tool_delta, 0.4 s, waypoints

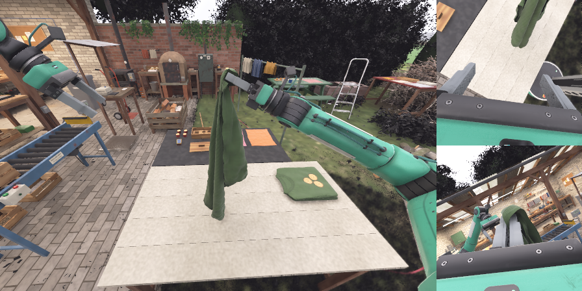R 36 94 464, -87 -38 31, 18 32 93, 3. L -361 157 415, 53 82 22, 39 -1 -92, 110. Base. Head -2 36. Camera 860, 0 59 81, 100 0 0

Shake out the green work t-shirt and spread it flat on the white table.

R518506507496503524497 L500500500500499500501 B500500500
